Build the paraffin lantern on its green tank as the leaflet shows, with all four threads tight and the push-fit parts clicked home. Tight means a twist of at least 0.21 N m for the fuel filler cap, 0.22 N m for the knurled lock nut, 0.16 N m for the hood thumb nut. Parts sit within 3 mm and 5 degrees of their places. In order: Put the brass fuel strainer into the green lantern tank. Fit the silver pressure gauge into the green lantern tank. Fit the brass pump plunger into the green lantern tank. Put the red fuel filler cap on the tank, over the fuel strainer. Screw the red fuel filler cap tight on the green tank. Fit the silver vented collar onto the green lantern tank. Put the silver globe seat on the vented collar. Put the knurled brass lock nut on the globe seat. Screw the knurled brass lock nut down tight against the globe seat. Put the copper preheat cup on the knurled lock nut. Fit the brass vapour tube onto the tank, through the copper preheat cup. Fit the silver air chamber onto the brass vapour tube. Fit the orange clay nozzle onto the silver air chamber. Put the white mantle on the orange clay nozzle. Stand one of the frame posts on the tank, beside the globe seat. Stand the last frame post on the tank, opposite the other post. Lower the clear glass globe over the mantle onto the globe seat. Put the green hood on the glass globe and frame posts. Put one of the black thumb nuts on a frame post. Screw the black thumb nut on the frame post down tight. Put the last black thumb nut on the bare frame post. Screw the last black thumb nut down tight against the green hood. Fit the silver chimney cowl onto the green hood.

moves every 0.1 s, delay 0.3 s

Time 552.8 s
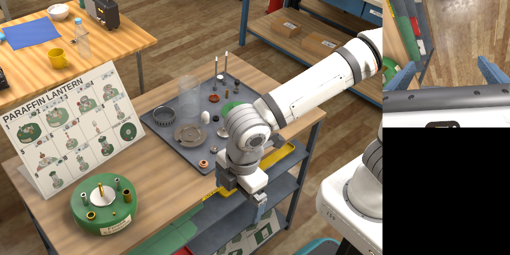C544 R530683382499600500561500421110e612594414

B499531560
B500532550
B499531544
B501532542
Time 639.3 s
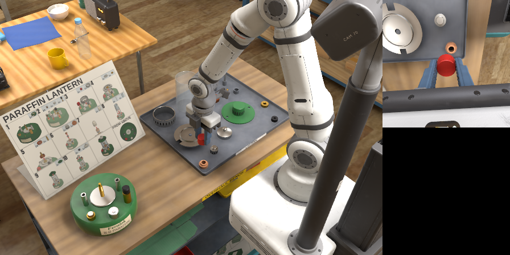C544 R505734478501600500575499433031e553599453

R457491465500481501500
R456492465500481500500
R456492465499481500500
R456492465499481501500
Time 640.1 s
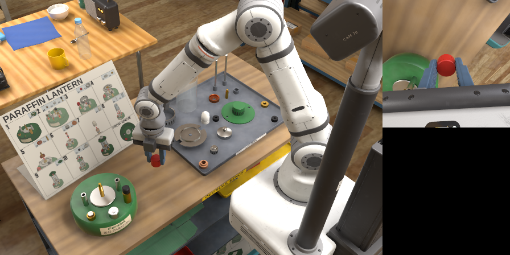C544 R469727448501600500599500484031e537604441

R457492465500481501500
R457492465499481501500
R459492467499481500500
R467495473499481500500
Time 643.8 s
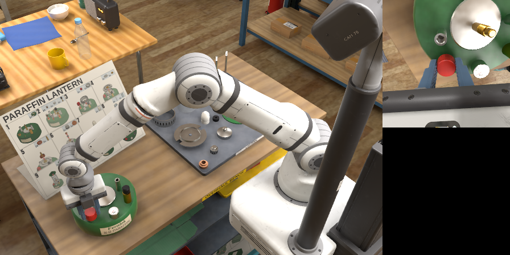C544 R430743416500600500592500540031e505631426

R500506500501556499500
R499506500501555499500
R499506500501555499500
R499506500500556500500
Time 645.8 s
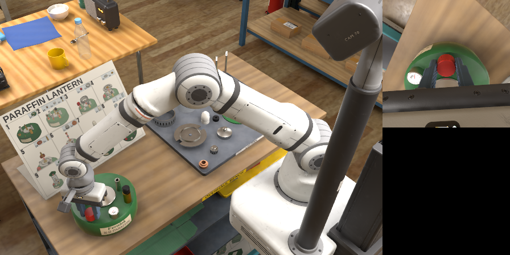C544 R430743416499600499413500549031e505631426

R501506502501533499508
R501506502501513499500
R500503501500503499500
R500499499500497500500
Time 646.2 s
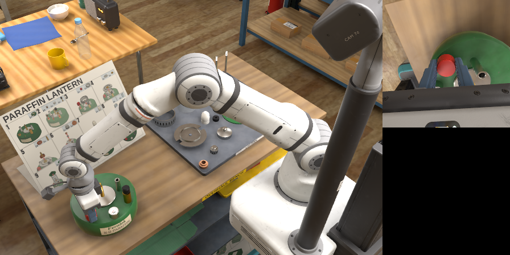C544 R430744416499600500460500592032e505631426

R500499500500477500500
R500500500500456500500
R500500500499445500500
R500500500499443500500
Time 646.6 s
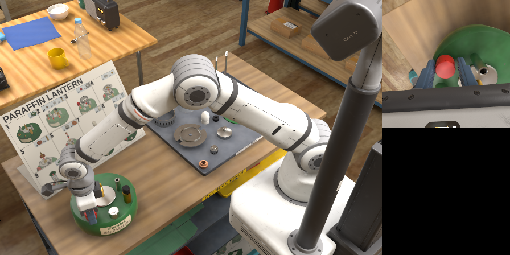C544 R430745416500600500453500588039e505631426

R500500500500443500500
R500500500500443500500
R501500500499443500500
R500500500499443500500
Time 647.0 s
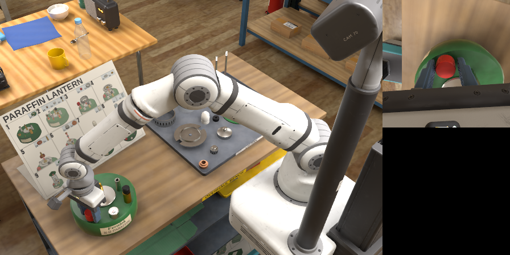C544 R430745417500600500407500537039e505632426

R500500500499443500500
R500500500500443500500
R500500500500443500500
R500499500499443500500
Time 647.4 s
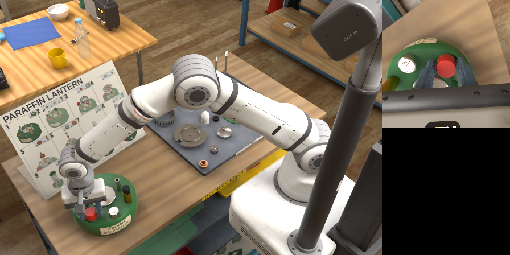C544 R430745417500600500410500456039e505632426

R500500500499443500500
R500500500500442500500
R501500500500442500500
R500500500499443500500
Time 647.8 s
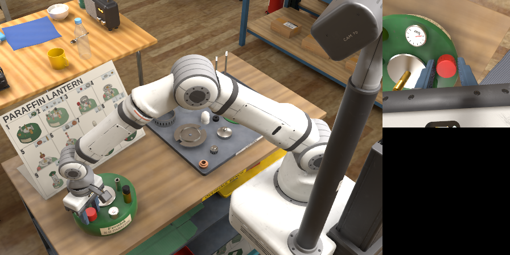C544 R430745417500600500481500402039e505632426

R500500500499443500500
R500500500500443500500
R500499500500443500500
R500499500499443500500
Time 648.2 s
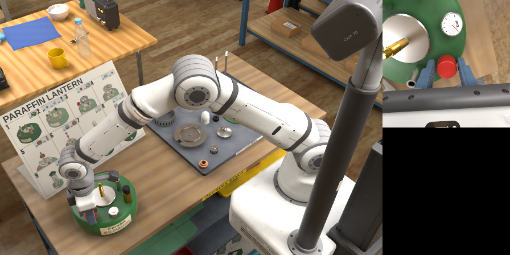C544 R430745417500600500551499414039e505632426

R500500500499443500500
R500500500499443501500
R500500500500443501500
R500500500500443500500
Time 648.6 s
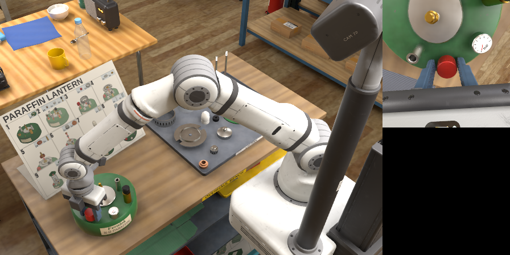C544 R430745417501600500598499480039e505632426

R501500500500443500500
R500500500499443500500
R500499500499443500500
R500500500499446500500
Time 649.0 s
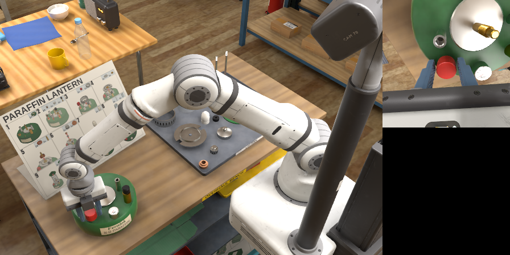C544 R430745416500600500581500558039e505632425

R500500500500465500500
hold
R500500500500498500500
R500500500500500500461
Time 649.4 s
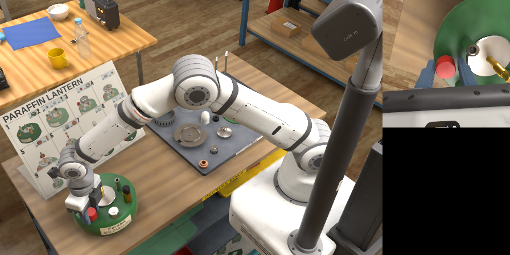C544 R430745417500600500514500599039e505632426

hold
hold
hold
hold
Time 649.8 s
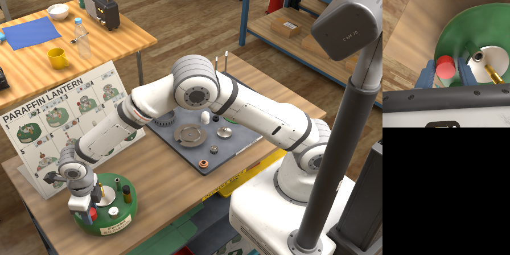C544 R430745417500600500512500599035e505632425

hold
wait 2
R500500501500523500500
R500500500500546500500
R500500500500557500500
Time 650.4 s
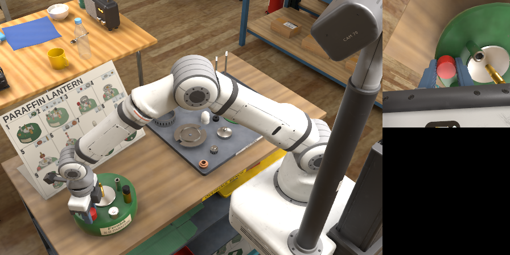C544 R430745416500600500514500599031e505632425

R500500500501557500500
R500500500501557500500
R500500500501557500500
R500500500501558500500
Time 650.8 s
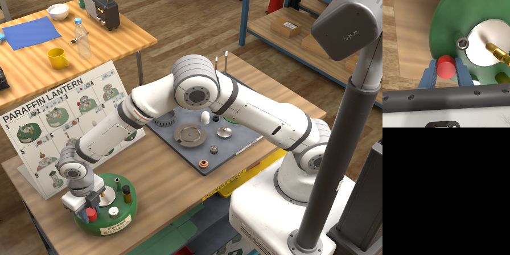C544 R430745416500600500575500566031e505632426

R500500500501558499500
R500500500501557499500
R500500500501557499500
R499500500501557499500
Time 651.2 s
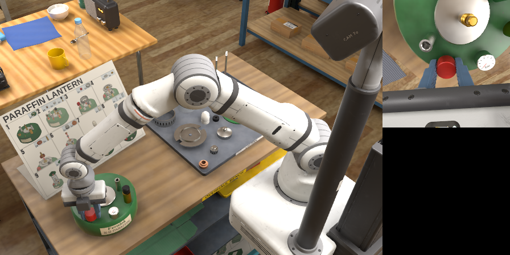C544 R430745416499600499598500479031e505631426

R499500500501557499500
R499500500501557499500
R499500500501557499500
R499500500500557499500
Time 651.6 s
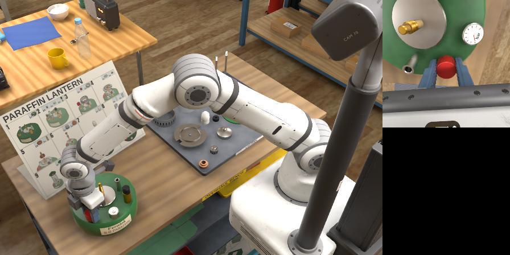C544 R430745416499600500559500419031e505631426

R499500500500558499500
R499500501501558499500
R499500501500557499500
R499500501501557500500
